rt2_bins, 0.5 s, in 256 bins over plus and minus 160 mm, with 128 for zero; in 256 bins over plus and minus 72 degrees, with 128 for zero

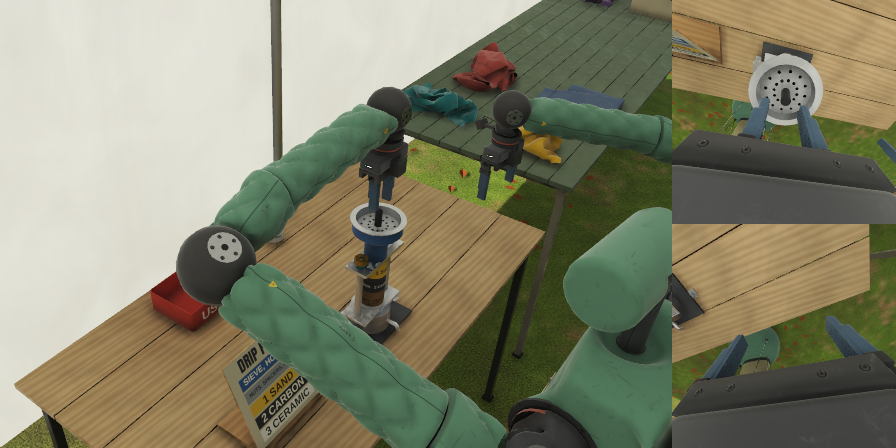R 579 -461 253, 0 0 -100, 0 -100 0, 110. L 632 -76 360, 0 1 -100, 14 -99 -1, 40. Base. Camera -121 862 1169, 55 -59 -59, -71 -70 4

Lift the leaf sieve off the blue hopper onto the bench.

0 128 128 128 128 128 128 0 130 127 100 128 128 128 162 128 128 128
